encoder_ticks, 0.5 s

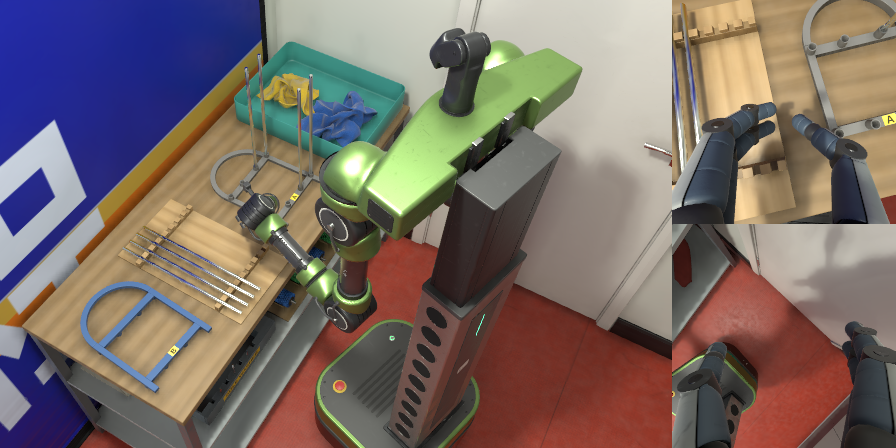R joints 79 1 94 27 -111 41, 205 -594 785, 8 -24 -97, -46 -87 18, 126, tips 0 -75 146, 12 74 147, -12 74 147. L joints 2 -8 117 39 -81 77, 522 167 904, 55 4 -83, -3 -100 -7, 17, tips 0 18 145, 12 -17 147, -12 -17 147. Torso joints 658. Base. Camera -480 871 2496, 41 -44 -80, -70 -71 3
2947,2057,3113,2356,780,2510,126,0,-75,146,12,74,147,-12,74,147,2066,1955,3374,2492,1124,2919,17,0,18,145,12,-17,147,-12,-17,147,658,0,0,2048

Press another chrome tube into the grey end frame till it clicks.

2947,2057,3114,2356,780,2510,126,0,-75,146,12,74,147,-12,74,147,2109,2131,3214,2268,887,3181,17,0,17,145,12,-16,147,-12,-16,147,658,0,0,2048
